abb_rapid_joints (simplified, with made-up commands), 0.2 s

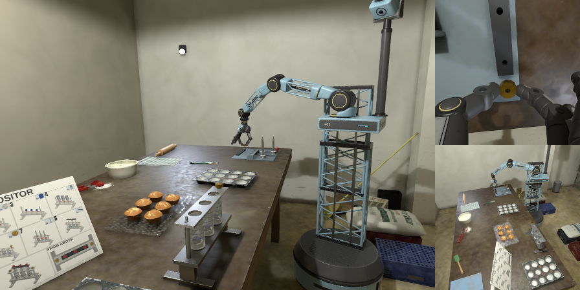R joints 94 71 -17 59 20 53 -30, -121 -855 66, 0 -1 -100, 14 -99 1, 23, tips 0 -24 175, 30 107 170, 0 22 177, -30 107 170. Torso joints 720. Base. Camera 2028 443 566, -79 -59 -20, -59 81 -3
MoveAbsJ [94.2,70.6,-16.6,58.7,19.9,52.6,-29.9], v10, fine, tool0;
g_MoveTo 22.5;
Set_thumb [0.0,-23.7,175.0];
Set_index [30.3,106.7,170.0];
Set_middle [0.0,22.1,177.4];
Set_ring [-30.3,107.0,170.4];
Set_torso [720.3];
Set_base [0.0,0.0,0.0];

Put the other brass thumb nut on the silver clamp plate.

MoveAbsJ [91.3,66.3,-15.9,63.1,18.6,52.5,-32.1], v300, fine, tool0;
g_MoveTo 7.8;
Set_thumb [0.0,-4.8,167.8];
Set_index [30.3,98.6,174.6];
Set_middle [0.0,-7.3,164.6];
Set_ring [-30.3,101.5,173.4];
Set_base [0.1,0.0,0.0];
